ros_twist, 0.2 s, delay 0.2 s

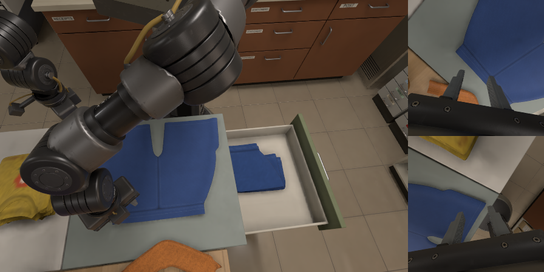R 450 -117 961, 0 -1 -100, -43 -90 1, 45. L 634 134 955, 0 0 -100, -89 46 0, 45. Base. Camera 652 338 1523, -44 -12 -89, -31 95 3

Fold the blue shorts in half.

right_twist: {linear: {x: -0.020, y: 0.016, z: -0.068}, angular: {x: -0.01, y: 0.01, z: 0.72}}
right_gripper: {position: 0.045}
left_twist: {linear: {x: 0.022, y: -0.031, z: -0.062}, angular: {x: -0.01, y: 0.00, z: -0.53}}
left_gripper: {position: 0.045}
cmd_vel: {linear: {x: 0.000, y: 0.000}, angular: {z: 0.00}}
